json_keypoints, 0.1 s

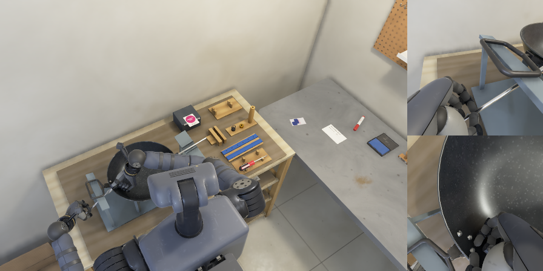R 515 122 178, -7 87 -49, 28 -45 -85, 3, tips 17 33 106, 18 60 108, 6 43 73, -10 39 65, -22 39 59. L 508 243 106, 0 -60 -80, -100 -1 1, 0, tips 17 -41 105, 19 -56 107, 7 -45 63, -10 -43 56, -22 -41 51. Base. Camera -297 180 1478, 52 -33 -78, -51 -86 2
{"right": {"points": [523.5, 18.0, 236.5, 511.8, 127.7, 188.0, 518.3, 117.2, 168.2], "thumb": [17.4, 33.4, 106.2], "index": [18.4, 60.3, 107.7], "middle": [6.3, 43.1, 73.5], "ring": [-10.0, 39.5, 64.6], "little": [-21.6, 39.3, 58.9]}, "left": {"points": [508.3, 314.7, 201.9, 497.8, 243.0, 105.7, 517.8, 243.1, 105.5], "thumb": [17.1, -41.3, 104.9], "index": [18.7, -55.8, 107.1], "middle": [6.9, -44.9, 62.9], "ring": [-10.4, -43.0, 56.2], "little": [-21.9, -41.4, 51.3]}, "base": [0.0, 0.0, 0.000]}

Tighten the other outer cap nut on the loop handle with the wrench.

{"right": {"points": [523.2, 18.1, 236.6, 511.4, 127.8, 187.9, 518.8, 117.3, 168.1], "thumb": [17.1, 32.9, 106.0], "middle": [6.3, 43.1, 73.9], "ring": [-10.0, 40.5, 65.6], "little": [-21.4, 39.2, 59.3]}, "left": {"points": [525.5, 314.9, 199.8, 496.3, 243.7, 107.3, 516.5, 242.4, 104.2], "thumb": [21.3, -62.6, 90.9], "index": [27.4, -25.8, 74.7], "middle": [6.9, -44.9, 62.8], "ring": [-10.7, -42.4, 55.7], "little": [-21.2, -40.5, 52.1]}}
